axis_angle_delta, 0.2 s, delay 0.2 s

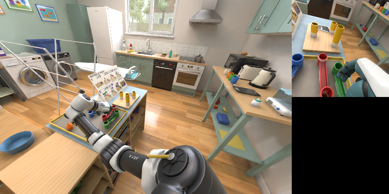R 591 -371 917, 27 -9 -96, -31 -95 1, 47, tips 15 15 124, 24 78 125, 6 78 125, -10 40 66, -22 39 59. Base. Head -57 31. Camera 76 -78 1420, 42 -72 -55, -84 -54 6

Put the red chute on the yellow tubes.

position: 0.4 0.1 -1.4; rotation: 0.53 0.59 -0.61 0.8; gripper: 4.7; thumb: 0.0 0.0 0.0; index: 0.0 0.0 -0.1; middle: 0.0 0.0 0.0; ring: 0.0 0.0 0.0; little: 0.1 0.0 0.0
base: 0.0 0.0 0.0
